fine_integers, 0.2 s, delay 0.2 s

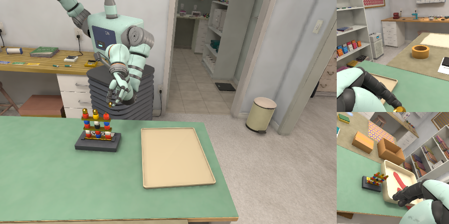R 406 3 474, 0 0 -100, 100 0 0, 81, tips 13 -10 103, 18 89 104, 3 90 105. L 474 452 174, 64 -2 -76, -3 -100 0, 4, tips 13 -27 104, 14 -50 106, 5 -37 54. Base. Camera 882 935 536, -73 -44 -53, -56 82 9
40574,324,47379,22218,22210,30,8060,1259,-1033,10330,1784,8897,10428,338,8962,10529,47384,45240,17426,29401,-432,10750,447,1291,-2673,10447,1369,-5020,10582,535,-3740,5391,0,0,0

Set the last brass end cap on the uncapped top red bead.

40550,404,47386,22212,22208,30,8060,1258,-1031,10331,1785,8896,10429,337,8961,10529,47759,45216,17299,29382,-474,10718,0,1374,-3637,10183,1489,-4094,10297,528,-3735,5455,-3,-5,2
